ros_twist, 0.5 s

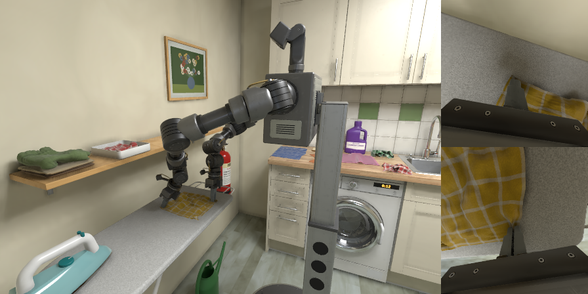R 425 69 894, 0 12 -99, 2 -99 -12, 2. L 616 242 896, 50 6 -87, 10 -99 -1, 0. Base. Camera -136 1072 1451, 44 -87 -23, -89 -45 -1

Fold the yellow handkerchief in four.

right_twist: {linear: {x: 0.000, y: 0.000, z: 0.000}, angular: {x: 0.00, y: 0.00, z: 0.00}}
right_gripper: {position: 0.000}
left_twist: {linear: {x: 0.018, y: 0.032, z: 0.000}, angular: {x: 0.00, y: -0.09, z: 0.26}}
left_gripper: {position: 0.000}
cmd_vel: {linear: {x: 0.000, y: 0.000}, angular: {z: 0.000}}
